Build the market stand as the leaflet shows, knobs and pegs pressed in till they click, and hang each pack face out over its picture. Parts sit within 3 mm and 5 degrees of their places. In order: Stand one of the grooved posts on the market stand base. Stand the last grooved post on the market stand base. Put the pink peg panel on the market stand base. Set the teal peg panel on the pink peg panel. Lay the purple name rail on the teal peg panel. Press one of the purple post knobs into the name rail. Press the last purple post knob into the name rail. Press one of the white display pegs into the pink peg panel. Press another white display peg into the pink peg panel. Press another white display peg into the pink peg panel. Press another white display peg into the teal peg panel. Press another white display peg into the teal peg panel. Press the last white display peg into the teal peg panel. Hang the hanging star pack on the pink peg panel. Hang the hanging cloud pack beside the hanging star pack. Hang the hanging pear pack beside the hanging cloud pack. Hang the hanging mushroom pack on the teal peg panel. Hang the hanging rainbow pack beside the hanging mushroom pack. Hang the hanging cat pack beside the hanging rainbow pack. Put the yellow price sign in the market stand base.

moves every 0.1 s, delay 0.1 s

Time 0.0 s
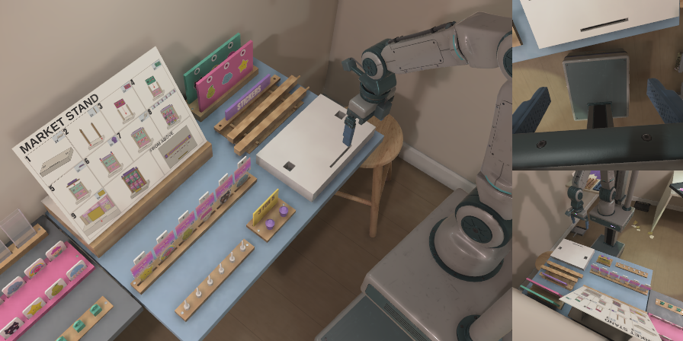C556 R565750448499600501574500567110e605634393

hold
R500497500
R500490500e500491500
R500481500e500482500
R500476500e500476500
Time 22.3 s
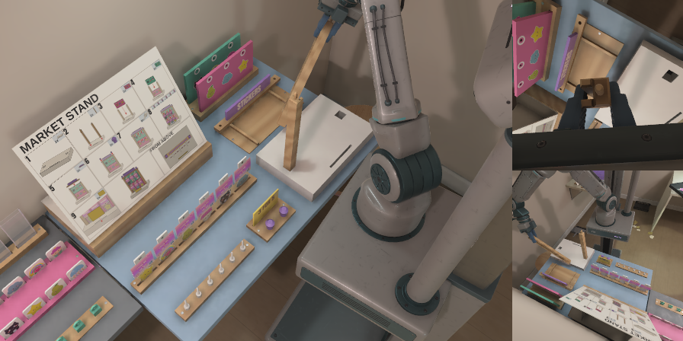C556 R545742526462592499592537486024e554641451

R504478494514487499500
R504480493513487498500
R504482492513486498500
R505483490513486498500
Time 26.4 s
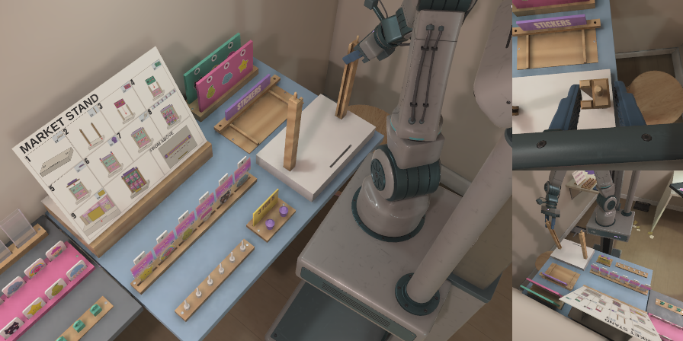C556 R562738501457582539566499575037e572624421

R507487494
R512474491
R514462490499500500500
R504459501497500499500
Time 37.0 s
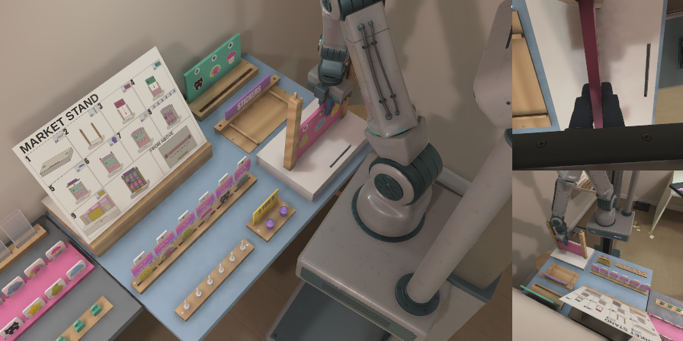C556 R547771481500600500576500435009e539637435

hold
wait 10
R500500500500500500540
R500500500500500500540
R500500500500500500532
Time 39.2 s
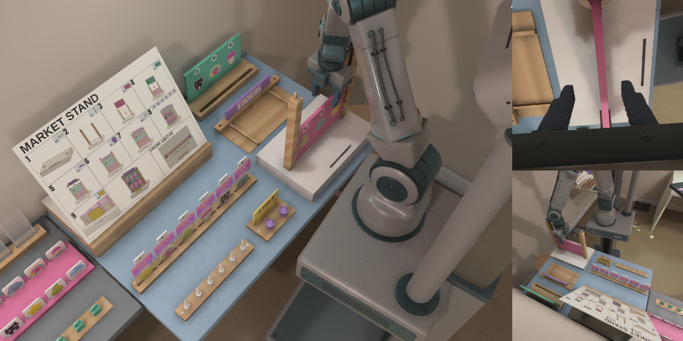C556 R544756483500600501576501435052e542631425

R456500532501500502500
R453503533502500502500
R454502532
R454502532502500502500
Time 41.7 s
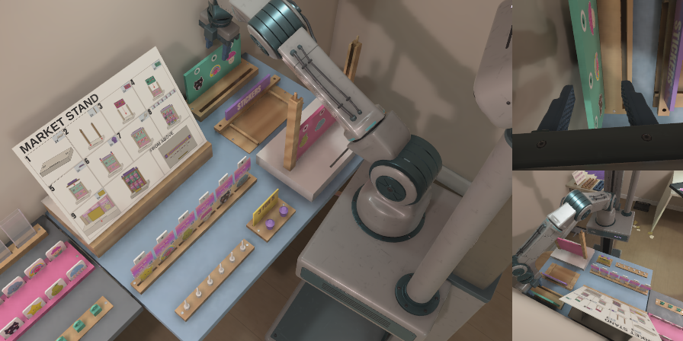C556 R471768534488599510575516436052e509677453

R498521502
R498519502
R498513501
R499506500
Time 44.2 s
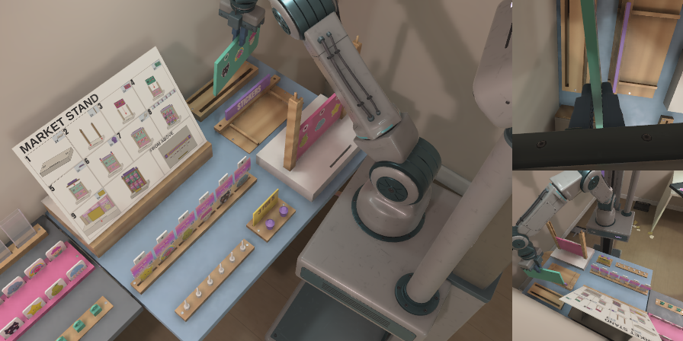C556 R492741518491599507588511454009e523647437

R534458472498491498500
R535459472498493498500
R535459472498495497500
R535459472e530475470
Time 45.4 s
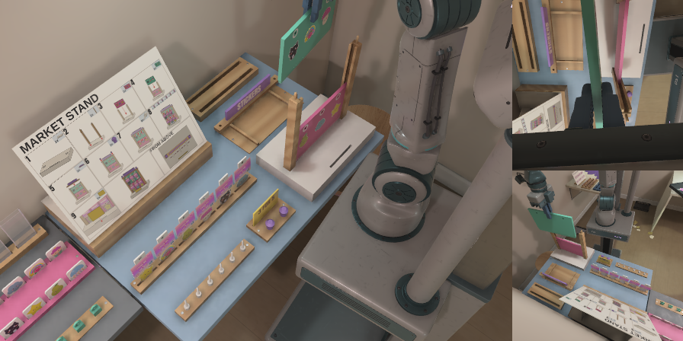C556 R534693484499600502580502440009e571621403

R529493476499507499500
R519500484
R508501493
R502500498
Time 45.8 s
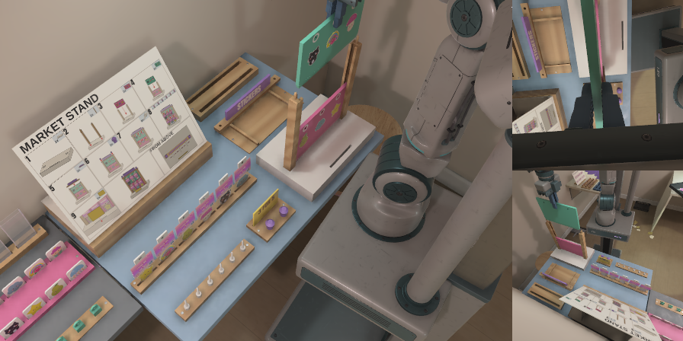C556 R543691476499600501576501435009e584621398

hold
hold
R500506500
R500513500
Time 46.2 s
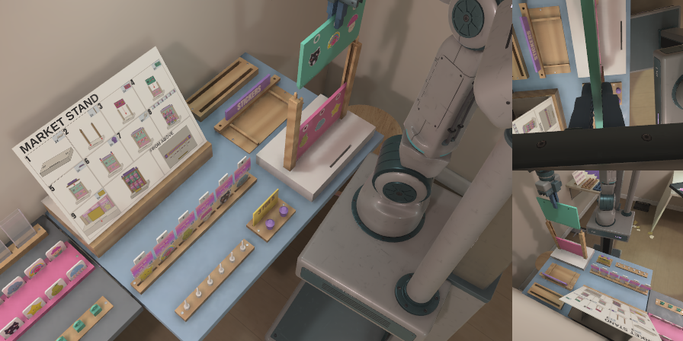C556 R543692476499600501576501435009e584621399

R500516500
R500514500
R500516499
R500520499
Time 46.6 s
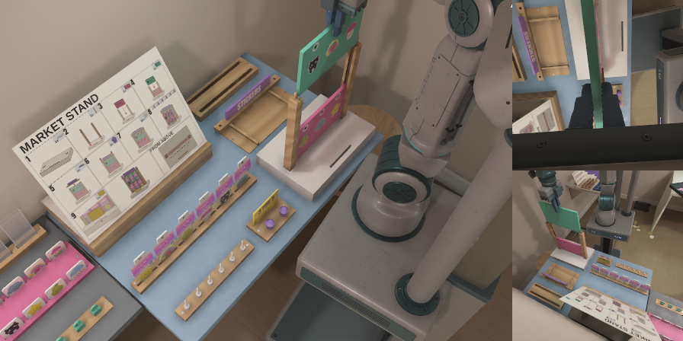C556 R543699476500600501576501435009e582621399

R500531500
R501541500
R500548500
R500549500
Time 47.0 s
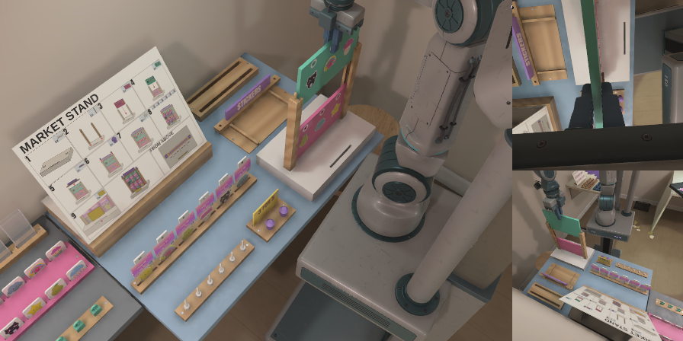C556 R543715476499600501576501435009e576621402

R500544500
R501537500
R501526500
R501517500
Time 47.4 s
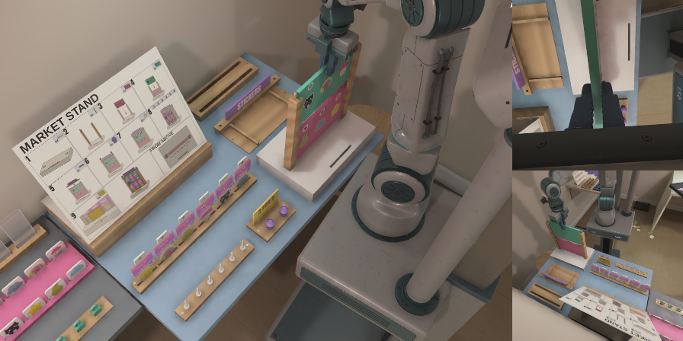C556 R543730477500600501576501435009e565622407

R500507500
hold
R500500500
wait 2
R500500500500500500525
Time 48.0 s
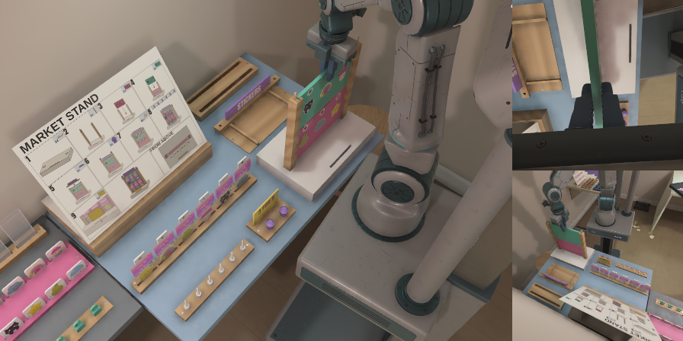C556 R543732477500600501576501435009e564622407

hold
hold
hold
R500494500
R500483500
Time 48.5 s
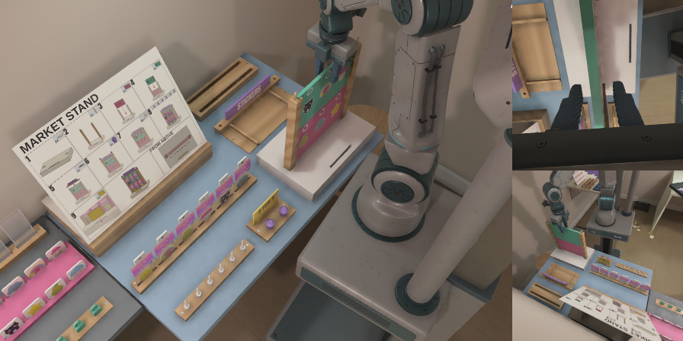C556 R543732477500600501576501435034e564622407

R496473503500502500500
R488468508500506500500
R478480517500508500500
R469505524500507500500
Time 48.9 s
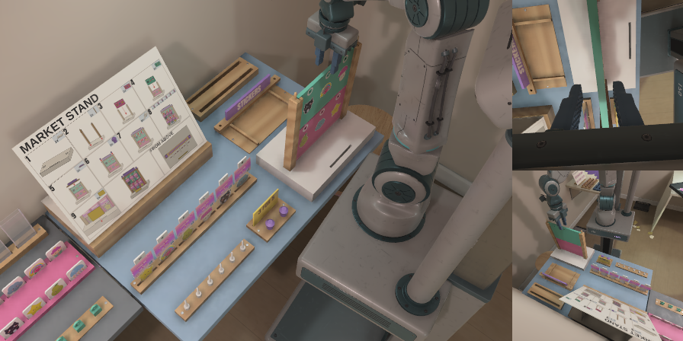C556 R540721479499600501573501431034e566621406

R465529528
R465539529e437521531
R467542528e444524532
R469542526500499500500
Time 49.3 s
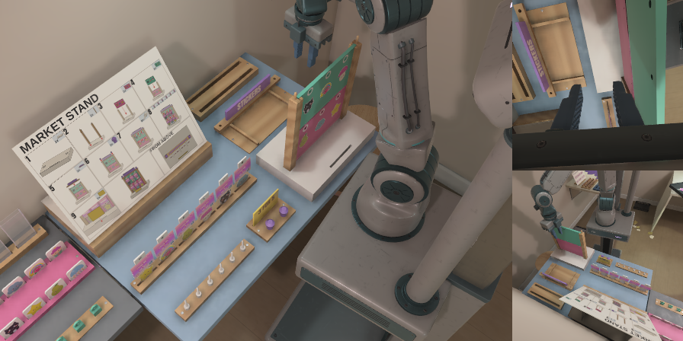C556 R527732490500600501569500428034e543629418

R469544526500498500500
R469544526501497501500
R469544526501497501500
R470543525501497501500
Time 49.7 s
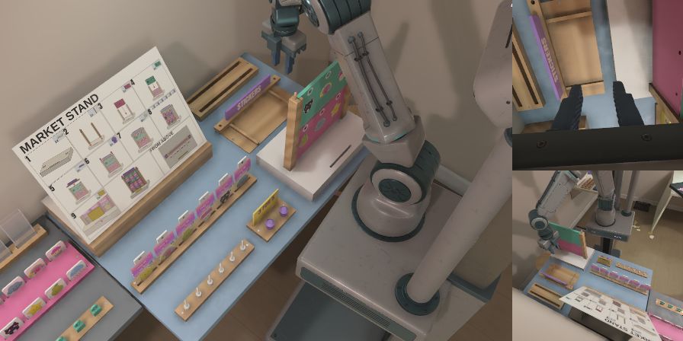C556 R514750500500600501571500430034e527641431

R470544525500497500500
R469544525500497500500
R470544525501497501500
R473544523501497501500
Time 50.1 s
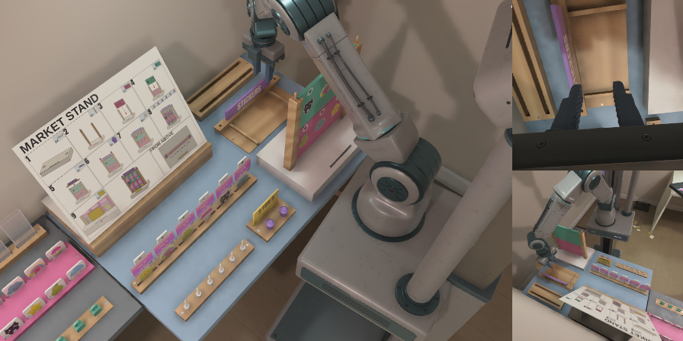C556 R502768510500600500574500433034e517657443

R480540517
R488534510
R495522504
R499510501
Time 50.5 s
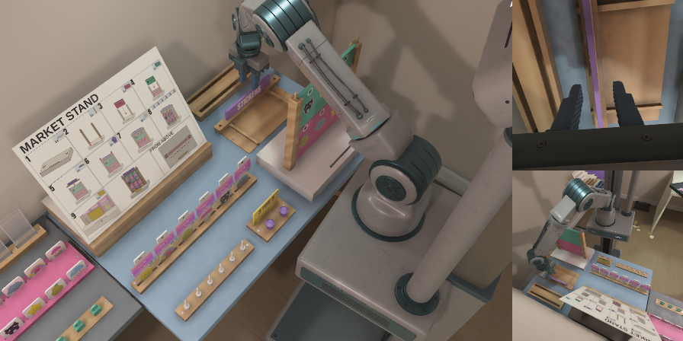C556 R494783516500600500575500434034e512669450

hold
R501499500500499500500
hold
hold
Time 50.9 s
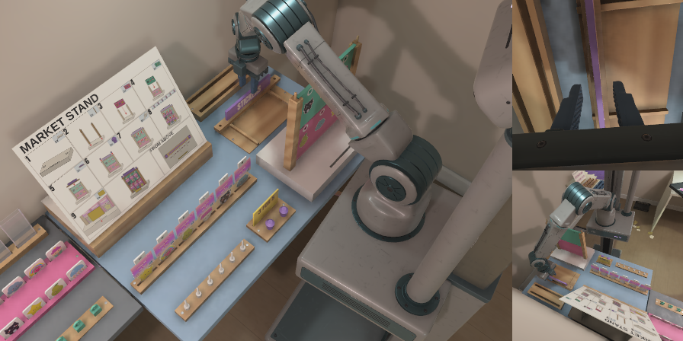C556 R495785516500600501576501435034e512669450

R500507501
R500514501
R500522501
R500524500501500501500
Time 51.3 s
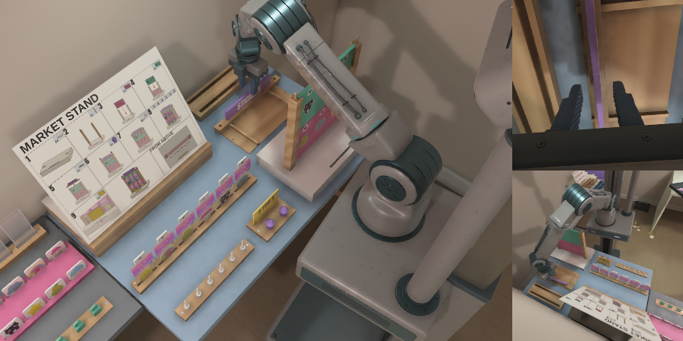C556 R494788516500600500576501435034e512672452

R500522500
R500518500
R499510500
hold
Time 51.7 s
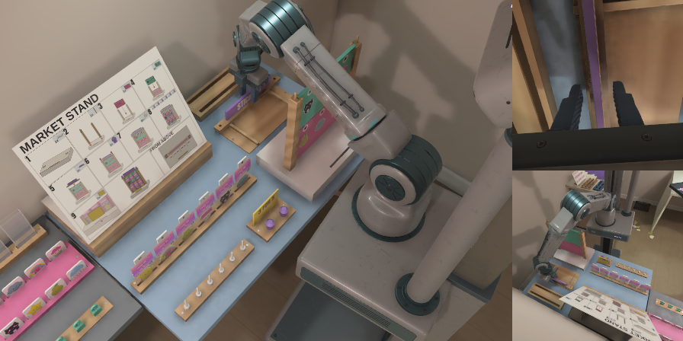C556 R494797516499600501576502435034e511676454

R500500500
hold
hold
R500500500500500500466
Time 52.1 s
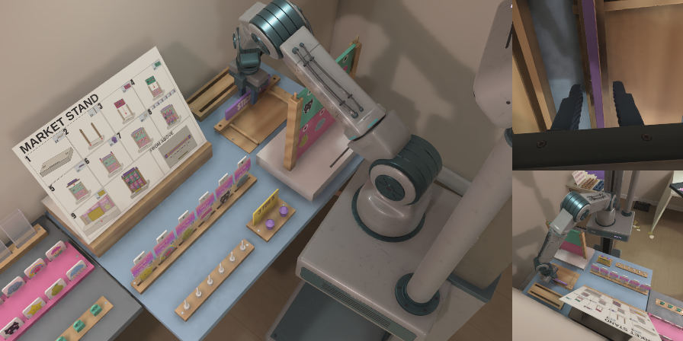C556 R494797516499600501576502435034e511676454

hold
hold
hold
R500494500
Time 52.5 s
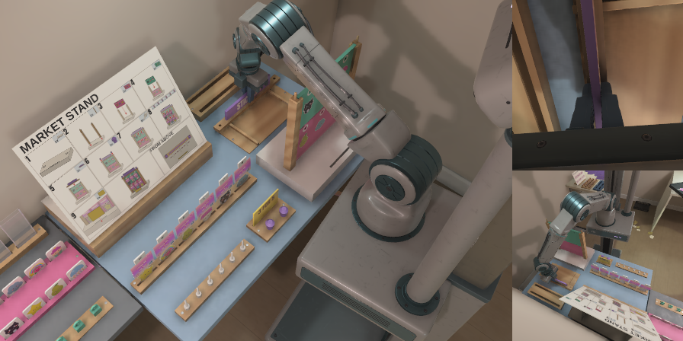C556 R494797516499600501576502435007e511677454

R501484500
R504470497500499500500
R509459493500497500500
R515453488500494500500
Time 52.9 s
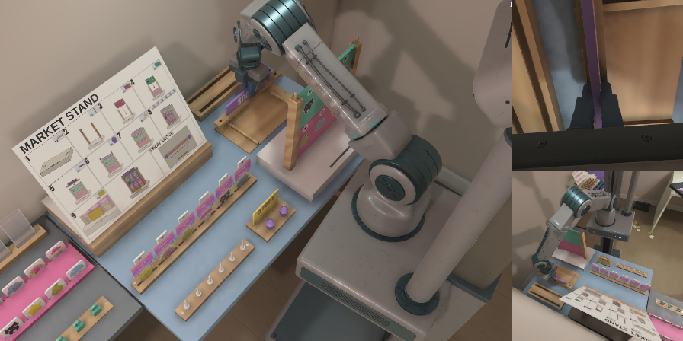C556 R496787515499600501577502436007e513669451

R521453483500492499500
R524454480500492499500
R526454479499492499500
R526454479499492500500
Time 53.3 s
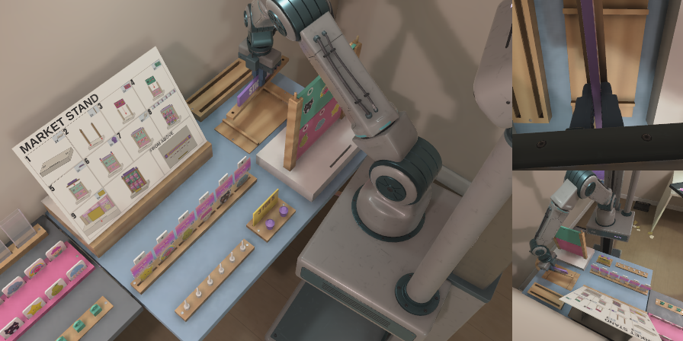C556 R505768508499600502584502445007e522652442

R526455478499493500500
R526455478500495500500
R526454479500497499500
R526454479
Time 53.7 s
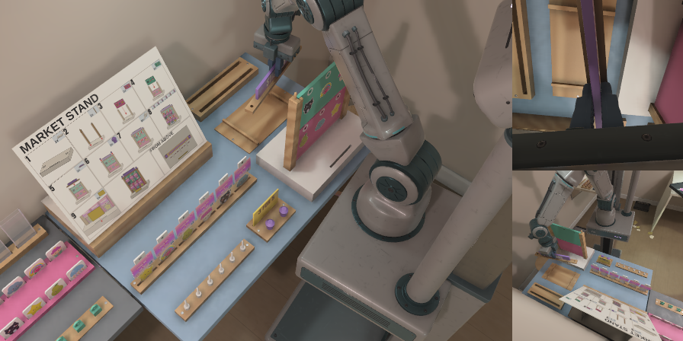C556 R515750499499600502588502452007e534637430

R526454479499502499500
R526455479499504500500
R526454479499506500500
R526454479500508499500
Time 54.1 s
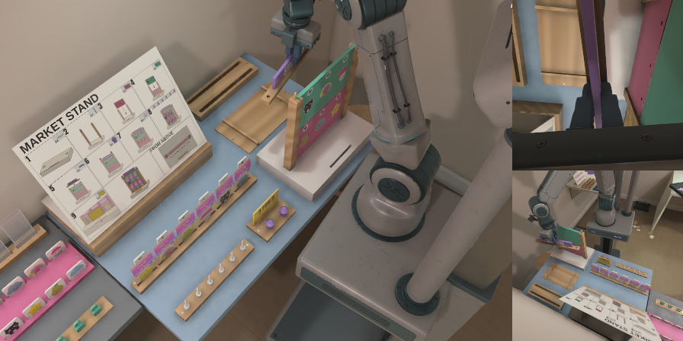C556 R526731491499600501585501448007e548627417

R526454479500509499500
R527458479500509499500
R529463478499509500500
R526476479499507500500
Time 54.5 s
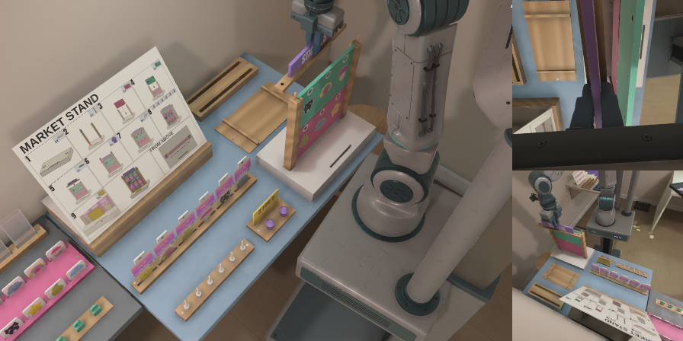C556 R537714482500600501579501438007e567621405

R521494482
R513505489500502499500
R506505495
hold
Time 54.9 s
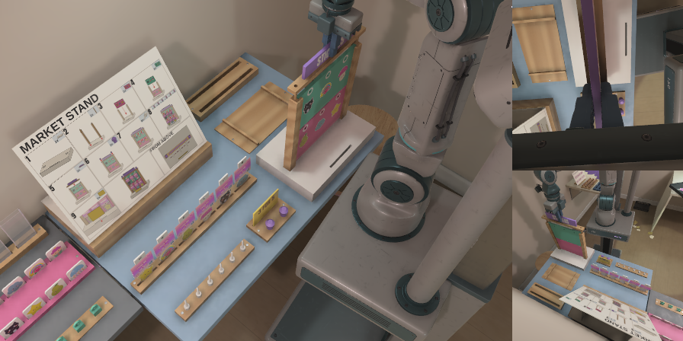C556 R543713477500600501576501435007e576620401

hold
hold
R499502500
R499504500500500501500
R500505500
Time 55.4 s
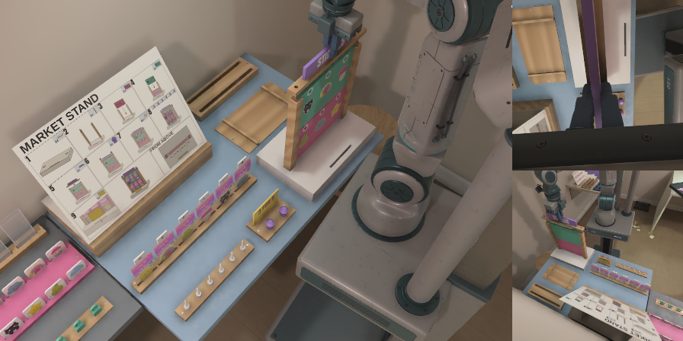C556 R543714476500600501576501435007e575620402

R500506500
R500508500
R500510500
R500510500
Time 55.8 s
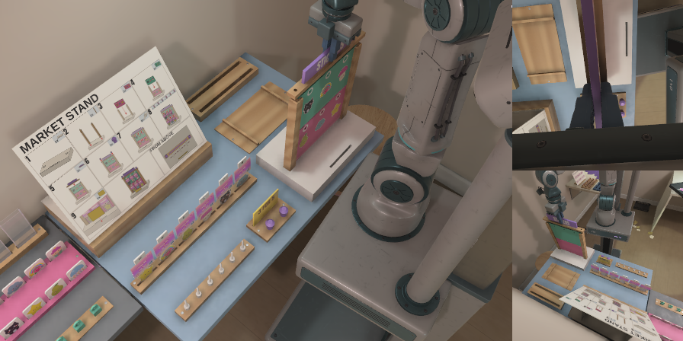C556 R543717476499600501576501435007e574621402

R500509500
R500507500
R500504500
R500502500
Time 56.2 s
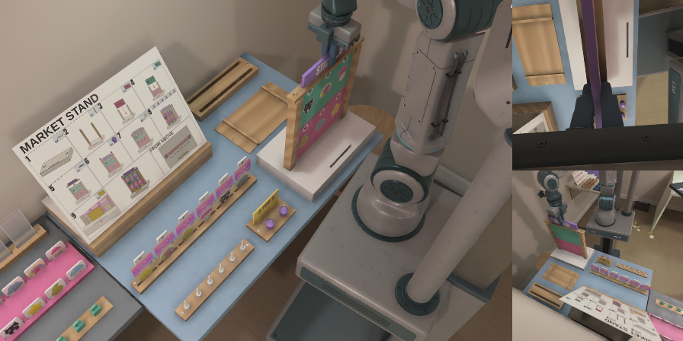C556 R543720477499600501576501435007e572621403

hold
hold
hold
R500500500500500500527
hold
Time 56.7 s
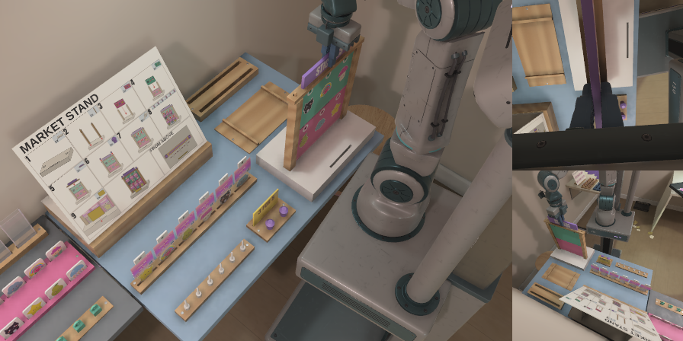C556 R543721477499600501576501435009e572621403

hold
hold
R500496500
R500489500
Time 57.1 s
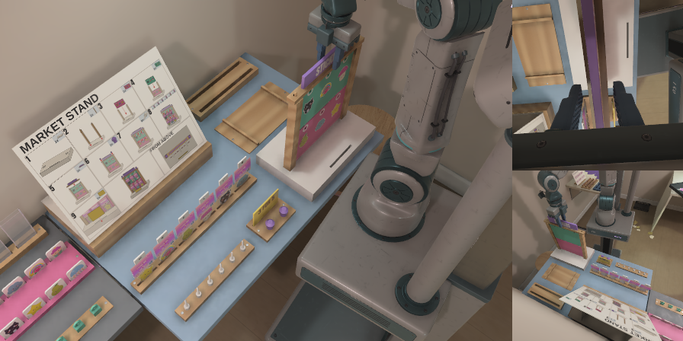C556 R543720477499600501576501435034e572621403

R500480500
R501472500
R501471500
R500476500
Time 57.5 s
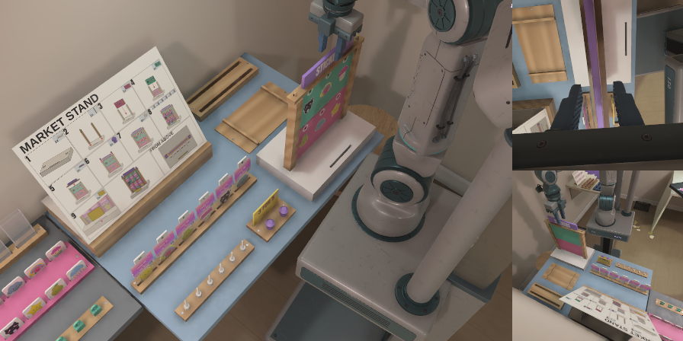C556 R543710476499600501576501435034e577620400

R500485500
hold
hold
hold
